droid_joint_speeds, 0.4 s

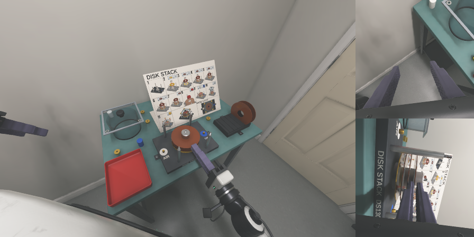R joints -9 28 -41 119 -47 -6 -30, 419 18 935, 74 67 0, 0 0 100, 6. L joints 125 127 -93 122 81 -97 8, 269 573 1046, 41 11 -91, 26 -97 0, 65. Torso joints 396. Base. Head 15 45. Camera 149 21 1368, 69 18 -71, 25 -97 0

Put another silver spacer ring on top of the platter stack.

[-0.08, 0.43, 0.07, 0.44, 0.47, -0.39, 0.32, 0.94, 0.00, 0.00, 0.00, 0.00, 0.00, 0.00, 0.00, 0.49, 0.000, 0.000, 0.000, 0.000, 0.00, 0.00]
